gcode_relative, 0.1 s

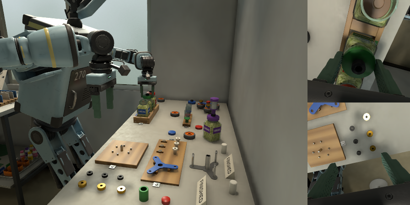R 388 -392 266, -1 1 -100, 0 -100 -1, 80. L 341 300 132, 0 0 -100, -100 -8 0, 57. Base. Camera 706 -1026 494, -23 93 -28, 97 24 0

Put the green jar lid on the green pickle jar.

T2 G91 G1 X0.0 Y0.0 Z0.0 A0.0 B0.0 C-11.5 S50.5
